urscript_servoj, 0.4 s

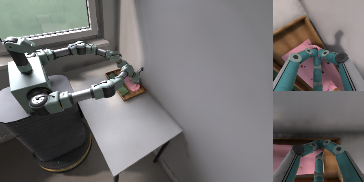R joints 95 14 -108 55 -122 60 -25, 786 -124 872, 63 1 -78, -37 -87 -31, 0, tips 0 -5 147, 6 4 148, -8 7 148. L joints 90 11 -96 56 -135 72 35, 766 90 858, 58 2 -81, 81 2 58, 1, tips 0 8 147, 7 -6 147, -6 -7 146. Torso joints 254. Base. Camera 167 -871 1788, 42 53 -73, 85 -52 11
servoj([1.6619, 0.2443, -1.8786, 0.9626, -2.1370, 1.0429, -0.4319]) # right
rq_move(255) # right
set_thumb([0.000, -0.005, 0.147]) # right
set_index([0.006, 0.004, 0.148]) # right
set_middle([-0.008, 0.007, 0.148]) # right
servoj([1.5730, 0.1994, -1.6790, 0.9811, -2.3615, 1.2644, 0.6031]) # left
rq_move(252) # left
set_thumb([0.000, 0.008, 0.147]) # left
set_index([0.007, -0.006, 0.147]) # left
set_middle([-0.006, -0.007, 0.146]) # left
set_torso([0.254])
set_base([0.000, 0.000, 0.0000])

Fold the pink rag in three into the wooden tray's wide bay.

servoj([1.5627, 0.1789, -1.8543, 0.7856, -2.1370, 0.9232, -0.4697]) # right
rq_move(235) # right
set_thumb([0.000, 0.011, 0.139]) # right
set_index([-0.012, -0.007, 0.135]) # right
set_middle([0.012, -0.007, 0.135]) # right
servoj([1.4970, 0.1345, -1.6579, 0.8037, -2.3627, 1.1441, 0.5669]) # left
set_thumb([0.000, -0.006, 0.139]) # left
set_index([-0.010, 0.005, 0.136]) # left
set_middle([0.009, 0.005, 0.136]) # left
set_base([0.000, 0.000, 0.0003])
